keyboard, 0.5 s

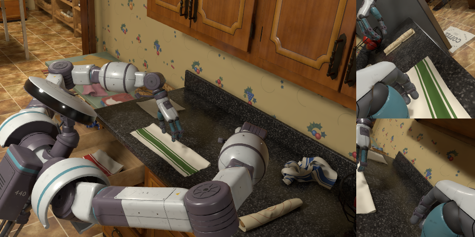R 289 879 1362, 4 96 27, 14 -27 95, 26, tips 22 35 153, 30 81 155, 6 82 155. L 18 972 1651, 10 99 7, -64 1 77, 60, tips 21 -18 153, 30 -98 155, 6 -99 155. Base. Camera 1957, 3 47 88, 100 -6 0

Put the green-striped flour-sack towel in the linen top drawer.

R> d1 r1 x1 L> d1 f3 s1 z2
